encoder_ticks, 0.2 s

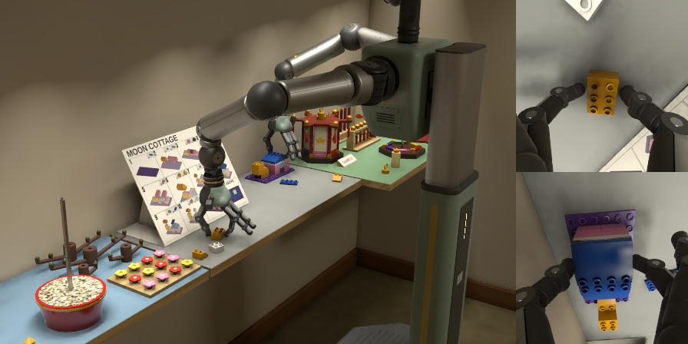R joints 100 21 -124 80 -59 17 -28, 597 -139 853, -2 6 -100, -100 2 2, 56, tips 0 -37 144, 23 78 145, 0 37 146, -23 78 145. L joints 99 77 -125 101 -66 -1 -44, 401 490 801, -5 -2 -100, 92 39 -6, 37, tips 0 29 145, 23 -103 129, 0 -26 146, -23 -103 129. Torso joints 724. Base. Camera -742 1928 1603, 54 -78 -32, -82 -57 0
3189,2282,641,2960,1378,2240,1730,56,0,-37,144,23,78,145,0,37,146,-23,78,145,3171,2927,631,3199,1292,2038,1546,37,0,29,145,23,-103,129,0,-26,146,-23,-103,129,724,0,0,2048

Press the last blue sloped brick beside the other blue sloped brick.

3187,2281,640,2958,1378,2242,1728,42,0,-27,142,23,78,145,0,23,143,-23,78,145,3172,2927,631,3198,1292,2038,1546,37,0,29,145,23,-103,129,0,-27,146,-23,-103,129,724,0,0,2048
